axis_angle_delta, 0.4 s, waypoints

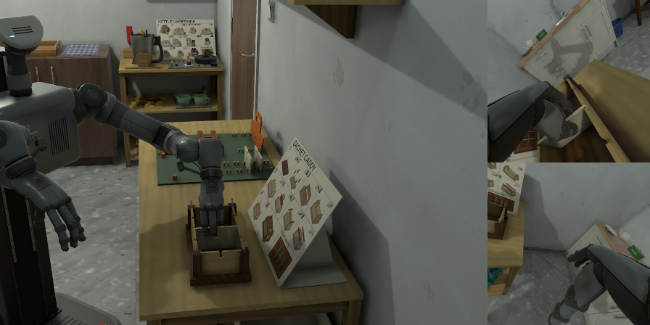R 535 -336 273, 0 0 -100, 100 0 0, 96, tips 17 -13 122, 29 106 123, 6 107 125, -18 107 121. L 636 99 92, 5 -2 -100, -58 81 -5, 16, tips 16 -30 124, 25 -63 125, 6 -63 125, -13 -40 66. Base. Camera 1363 -1011 879, -45 80 -40, 87 49 2

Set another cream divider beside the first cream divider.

left position: -1.6 2.3 4.1; rotation: 0.01 0.01 1.00 1.5; gripper: 1.7; thumb: 0.0 0.0 0.0; index: 0.0 0.0 0.0; middle: 0.0 0.0 0.0; ring: 0.0 0.0 0.1
base: 0.0 0.0 0.0
